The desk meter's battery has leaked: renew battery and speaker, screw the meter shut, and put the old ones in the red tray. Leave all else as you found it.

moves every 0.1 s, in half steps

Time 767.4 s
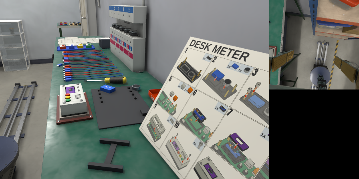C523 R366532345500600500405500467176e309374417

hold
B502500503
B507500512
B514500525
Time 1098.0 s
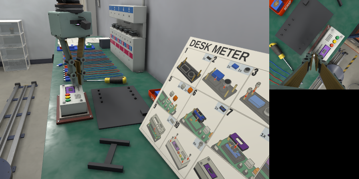C523 R447566428500600500426500433008e381384433

R500500500502580501500
R500500500500580500500
R500500500500580500500
R500500500500582500500
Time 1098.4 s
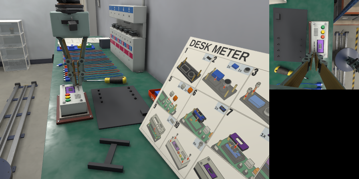C523 R447566428500600500401500488008e381384433

R500500500500582500500
R500500500500580500500
R500500500500580500500
R500500500500580500500
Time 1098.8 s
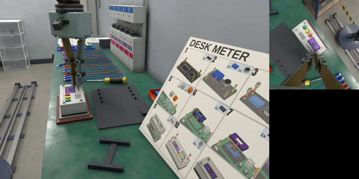C523 R447566428500600500413500549008e381384433

R500500500500580500500
R500500500500580500500
R500500500500580500500
R500500500500580500500
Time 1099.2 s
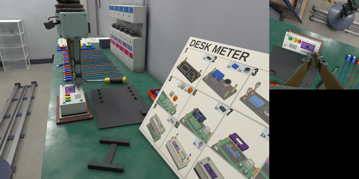C523 R447566428500600500457500590008e381384433

R500500500500568500500
R500500500500536500500
hold
hold
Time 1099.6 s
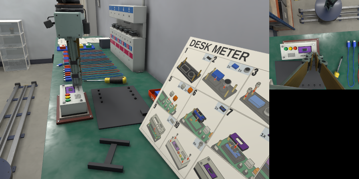C523 R447567428500600500488500599008e381384433

R500500500500498500510
hold
hold
hold
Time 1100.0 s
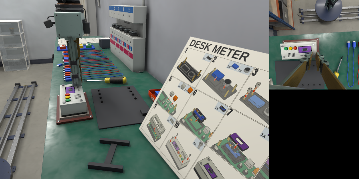C523 R447566428500600500487500599018e381384433

R500502500500498500500
R500500500500472500500
R500500500500440500500
R500500500500424500500
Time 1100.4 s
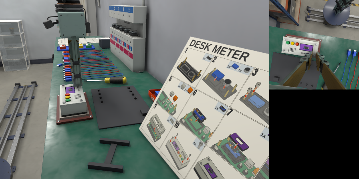C523 R447566428500600500458500591018e381384433

R502500501500422500500
R502500501500420500500
R500500500500420500500
R500500500500420500500
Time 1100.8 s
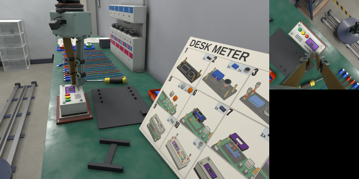C523 R447566428500600500414500550018e381384433

R500500500500422500500
R500500500500422500500
R500500500500420500500
R500500500500420500500
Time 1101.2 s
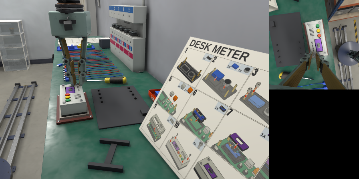C523 R447566428500600500400500491018e381384433

R500500500500422500500
R500500500500422500500
R500502500500420500500
R500502500500420500500
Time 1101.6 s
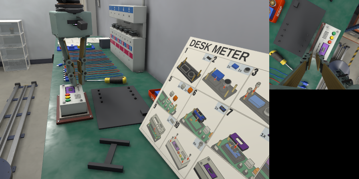C523 R447566428500600500423500436018e381384433

R500500500500422500500
R500500500500422500500
R500502500500420500500
R500502500500420500500
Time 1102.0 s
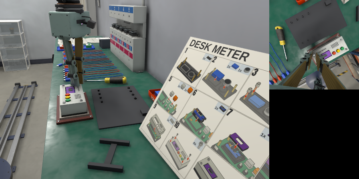C523 R447566428500600500474500403018e381384433

R500502500500422500500
R500502500500420500500
R500502500500420500500
R502502501500420500500
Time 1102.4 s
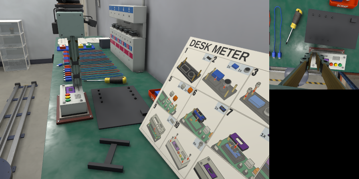C523 R447566428500600500534500406018e381384433

R502502501500422500500
R500502500500422500500
R500502500500420500500
R500502500500420500500
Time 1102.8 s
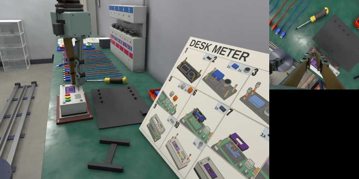C523 R447566428500600500577500437018e381384433

R500502500500420500500
R500502500500420500500
R500502500500430500500
R500502500500458500500
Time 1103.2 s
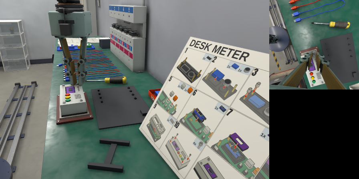C523 R447566428500600500600500494018e381384433

hold
hold
R500502500500502500491
R500502500500502500491
